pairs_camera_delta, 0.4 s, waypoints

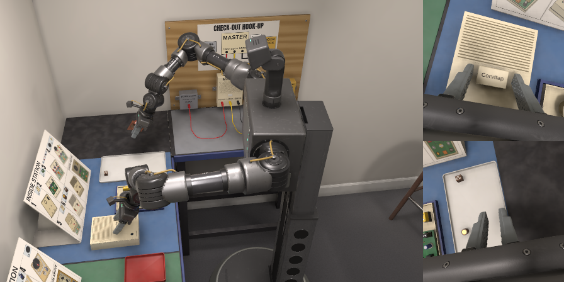R -361 -34 1986, -50 71 49, -13 -62 77, 19. L -378 331 1690, -52 71 48, -15 -62 77, 63. Base. Camera 1382, 0 -78 -63

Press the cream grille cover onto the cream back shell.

R: position x=+0 y=+0 z=+0 | L: position x=+0 y=-2 z=-1 rotation rx=-0.1 ry=+0.0 rz=+0.0 grip=-26
